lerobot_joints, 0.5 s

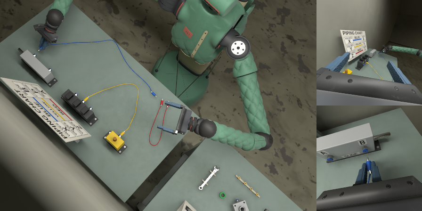R joints 113 88 -117 109 -113 48 34, 753 -657 65, 68 -5 -73, -8 -100 0, 13. L joints 58 56 -30 121 -71 42 -17, 696 169 380, 36 -93 -7, -93 -36 -3, 110. Torso joints 578. Camera 1049 239 1634, -28 -9 -95, -62 77 11
{"right_j1.pos": 113.3, "right_j2.pos": 88.1, "right_j3.pos": -116.5, "right_j4.pos": 108.6, "right_j5.pos": -112.9, "right_j6.pos": 48.3, "right_j7.pos": 34.2, "right_grip.pos": 12, "left_j1.pos": 57.7, "left_j2.pos": 55.8, "left_j3.pos": -30.2, "left_j4.pos": 121.3, "left_j5.pos": -70.8, "left_j6.pos": 41.8, "left_j7.pos": -17.1, "left_grip.pos": 100, "t1.pos": 578.4}

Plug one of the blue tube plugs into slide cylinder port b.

{"right_j1.pos": 112.1, "right_j2.pos": 86.2, "right_j3.pos": -116.7, "right_j4.pos": 106.8, "right_j5.pos": -113.5, "right_j6.pos": 47.0, "right_j7.pos": 35.2, "right_grip.pos": 0, "left_j1.pos": 57.7, "left_j2.pos": 55.8, "left_j3.pos": -30.2, "left_j4.pos": 121.4, "left_j5.pos": -70.8, "left_j6.pos": 41.7, "left_j7.pos": -17.1, "left_grip.pos": 100, "t1.pos": 578.4}
